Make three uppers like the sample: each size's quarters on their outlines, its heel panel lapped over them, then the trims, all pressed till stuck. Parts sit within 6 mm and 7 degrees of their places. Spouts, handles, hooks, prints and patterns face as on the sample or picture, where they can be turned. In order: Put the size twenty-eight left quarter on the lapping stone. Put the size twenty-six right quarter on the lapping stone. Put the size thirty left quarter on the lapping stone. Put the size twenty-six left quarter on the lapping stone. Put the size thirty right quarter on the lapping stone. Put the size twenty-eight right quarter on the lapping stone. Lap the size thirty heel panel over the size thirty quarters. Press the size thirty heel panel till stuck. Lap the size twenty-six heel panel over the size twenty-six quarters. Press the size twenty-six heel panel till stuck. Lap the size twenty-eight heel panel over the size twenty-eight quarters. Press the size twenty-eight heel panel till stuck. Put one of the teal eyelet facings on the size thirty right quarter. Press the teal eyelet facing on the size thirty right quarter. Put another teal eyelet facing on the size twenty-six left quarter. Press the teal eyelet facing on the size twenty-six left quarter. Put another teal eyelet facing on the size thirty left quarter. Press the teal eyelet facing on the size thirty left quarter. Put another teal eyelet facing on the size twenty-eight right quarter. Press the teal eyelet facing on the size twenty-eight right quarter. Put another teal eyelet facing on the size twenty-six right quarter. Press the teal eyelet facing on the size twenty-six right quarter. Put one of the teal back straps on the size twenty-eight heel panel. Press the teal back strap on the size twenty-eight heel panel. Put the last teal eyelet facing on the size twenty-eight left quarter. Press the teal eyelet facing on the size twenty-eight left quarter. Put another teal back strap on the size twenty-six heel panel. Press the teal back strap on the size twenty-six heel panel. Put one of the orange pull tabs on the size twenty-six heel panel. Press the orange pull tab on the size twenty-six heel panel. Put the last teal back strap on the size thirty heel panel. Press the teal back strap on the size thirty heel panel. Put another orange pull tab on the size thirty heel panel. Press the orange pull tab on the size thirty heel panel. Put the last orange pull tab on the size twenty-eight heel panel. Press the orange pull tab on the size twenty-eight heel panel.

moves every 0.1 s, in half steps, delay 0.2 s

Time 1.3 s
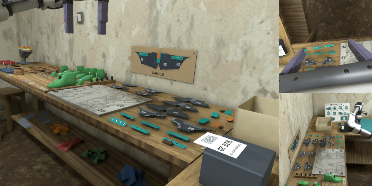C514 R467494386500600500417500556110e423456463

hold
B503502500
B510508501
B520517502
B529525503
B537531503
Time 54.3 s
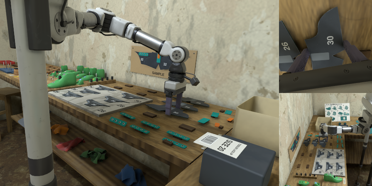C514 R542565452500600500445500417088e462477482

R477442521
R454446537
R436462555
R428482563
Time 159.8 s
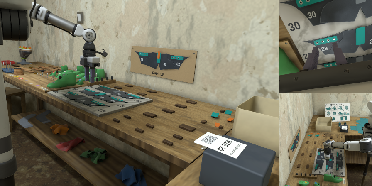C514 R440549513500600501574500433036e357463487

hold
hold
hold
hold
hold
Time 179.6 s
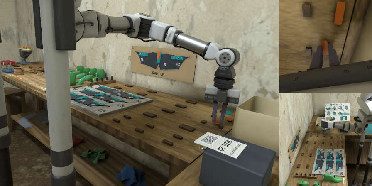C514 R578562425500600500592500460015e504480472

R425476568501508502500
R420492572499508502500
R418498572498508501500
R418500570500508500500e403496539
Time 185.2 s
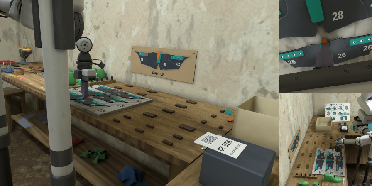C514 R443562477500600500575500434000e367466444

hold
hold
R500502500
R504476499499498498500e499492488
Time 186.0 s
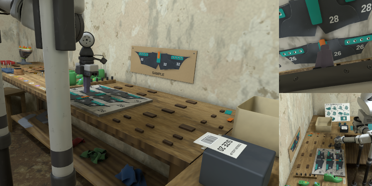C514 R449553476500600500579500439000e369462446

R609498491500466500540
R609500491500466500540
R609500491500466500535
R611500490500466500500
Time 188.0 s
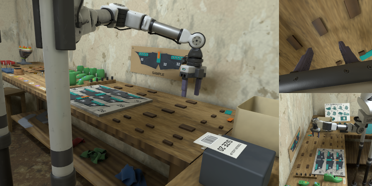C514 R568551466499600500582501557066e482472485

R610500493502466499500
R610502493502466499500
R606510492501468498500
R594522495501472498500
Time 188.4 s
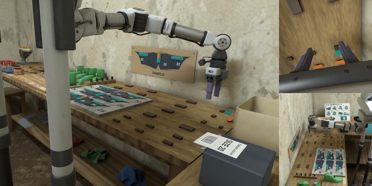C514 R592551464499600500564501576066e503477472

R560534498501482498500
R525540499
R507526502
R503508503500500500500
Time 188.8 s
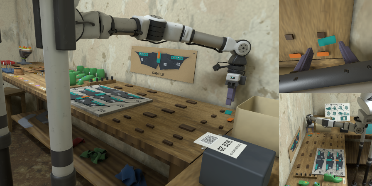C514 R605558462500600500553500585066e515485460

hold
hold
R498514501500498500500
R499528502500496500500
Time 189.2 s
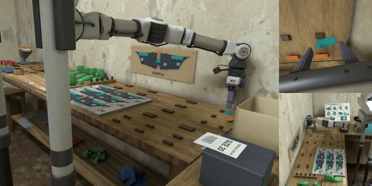C514 R605559463500600500553500585066e516486460

R501534502
R500530500501498498500
R500524500
R498516501500498500500
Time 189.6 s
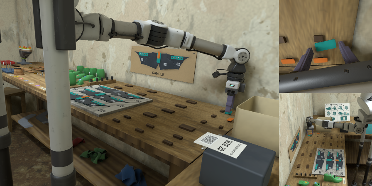C514 R605565463500600500551500586066e516489459

hold
R500504500
hold
R500504500500500500479
hold
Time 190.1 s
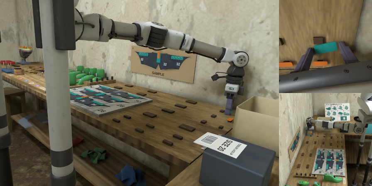C514 R605566463500600500550500586066e516490459

hold
hold
hold
hold
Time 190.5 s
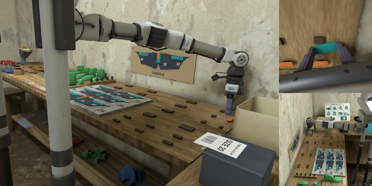C514 R605567463500600499550500586055e516490459

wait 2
R499478502
R495454504
R472432512500502500500
R445432519
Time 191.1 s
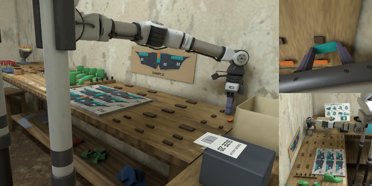C514 R605562463500600500550500587055e515487461

R422450532500504500500
R406476536
R397492541499504502500
R395498541499504502500
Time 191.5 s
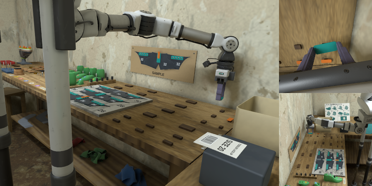C514 R592552468501600501552499585055e505479471

R395500541498504501500
R395500541498504501500
R395500541498504501500e399486538
R397500539498506501500e401490531
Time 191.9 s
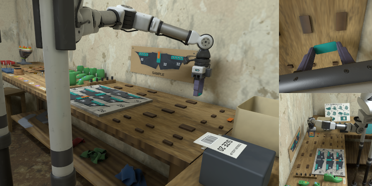C514 R570551477501600500555499584055e484472484

R397500541e401486523
R397500541501504502500e403486516
R397500541501504502500
R399500540500504500500
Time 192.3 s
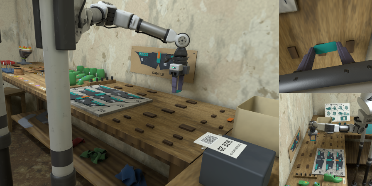C514 R545551487501600500558499582055e457468491

R399500540498504501500
R397500541499504502500
R397500541501504502500
R397500541500504500500
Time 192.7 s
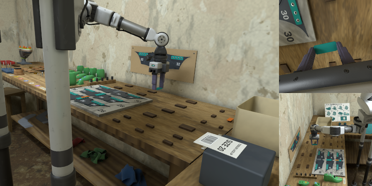C514 R525551495501600500560500580055e441466492

R397500541500506500500
R397500541
R399502540501504502500
R399504540501504502500e421504468
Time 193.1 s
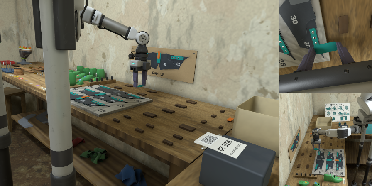C514 R500551505501600500563499578055e416464486

R402510537500504500500
R412520535500504500500
R442532522
R472538512
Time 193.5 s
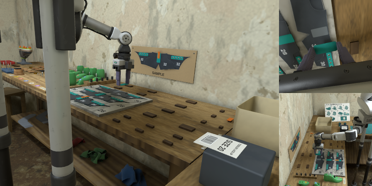C514 R479553513500600500565499576055e400465479

R491526505
hold
hold
hold
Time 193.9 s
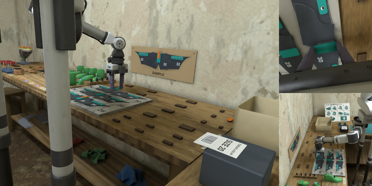C514 R476559514500600500566500575055e398468479

R504510501498502501500
R505518503
R502518501500502500500
R502514499
hold
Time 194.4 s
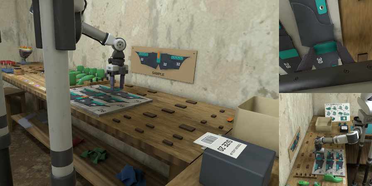C514 R476561515500600500566500575055e399469480

R502502499500500500510
R500500500500500500505
hold
hold
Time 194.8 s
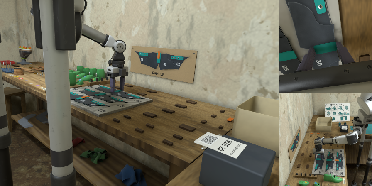C514 R476562514500600500567500574055e399470480

R500498500
R500492500
R502486499
R502488499
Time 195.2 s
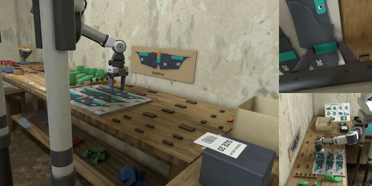C514 R476562514500600500567500574065e399470480

hold
hold
R500500500500500500460
R500500500500500500460
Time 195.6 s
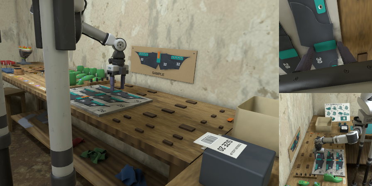C514 R476560514500600500567500574060e399469480

R500500500500500500470
hold
hold
hold
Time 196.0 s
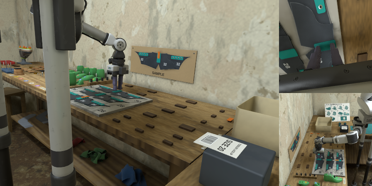C514 R476560514500600500567500574016e399469480

R500502500
R500510500
R500520500
R500524500
R500526500
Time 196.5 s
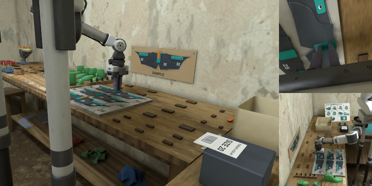C514 R476562514500600500567500574016e399470480

R500528500
hold
hold
R500502500
R503478497
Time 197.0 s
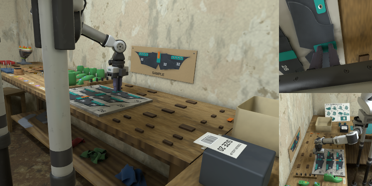C514 R476562514500600501567500574016e400470480

R526448482
R550434463500500500538
R573454449
R588482443
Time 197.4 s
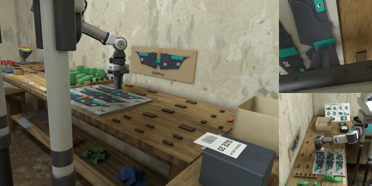C514 R480555512500600500567500574016e402465480

R593494439
R592498435
R590500436
R593500437e582508525
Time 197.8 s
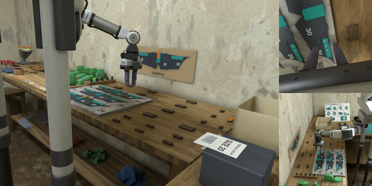C514 R496551501500600500567500574045e412463484

R593500437
R593500437
R593500437
R593500437499498498500
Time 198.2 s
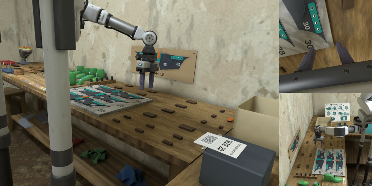C514 R516551487499600500567501574054e430464490

R593500437
R593500437
R592500435
R592502435502500499500
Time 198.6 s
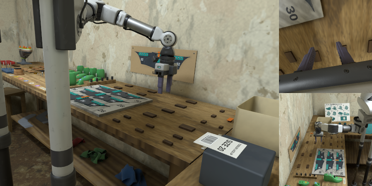C514 R539551472500600500566500575054e457465491

R593502437
R593500437
R591500438
R591500438
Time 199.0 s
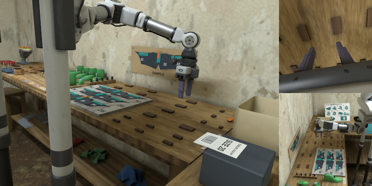C514 R556551459500600500566500575054e474467487

R593500437
R593502437
R589508440
R580516445
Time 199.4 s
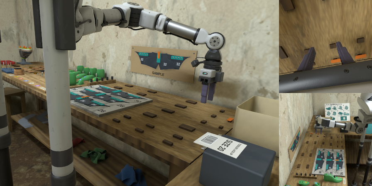C514 R579551444500600500566500575054e499472474

R556528462
R526536482
R507524496
R502508501
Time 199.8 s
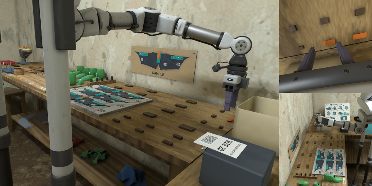C514 R593555434499600500566500575054e511478465

hold
R500500500
hold
hold
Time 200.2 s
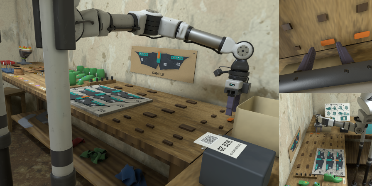C514 R594557433500600500566500575054e511478465

R500518508500500500496
R500538516
R499540513
R499528504
R501512502
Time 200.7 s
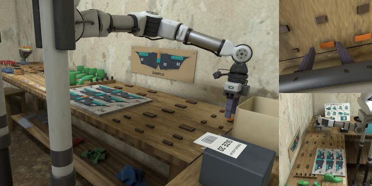C514 R594561435500600500566500575052e511480465

hold
R500500500
R499500498500500500479
hold
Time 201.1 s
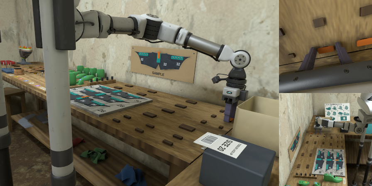C514 R594565436500600500566500575050e511482465

R500500500
hold
hold
hold
hold
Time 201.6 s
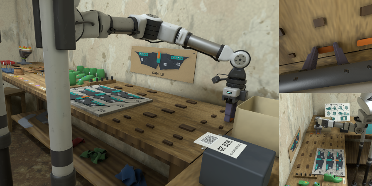C514 R594565436500600500566500575039e511482465

hold
R500476500
R493450506
R471438523
R444442538e445466548
R425460552e425472560
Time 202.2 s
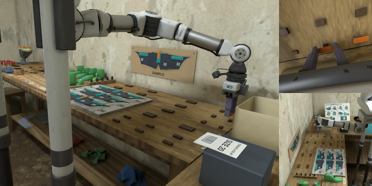C514 R591557438500600500566500575039e508477468

R415482561e418472558
R410496564e413480555
R408498565e410482550
R410500564
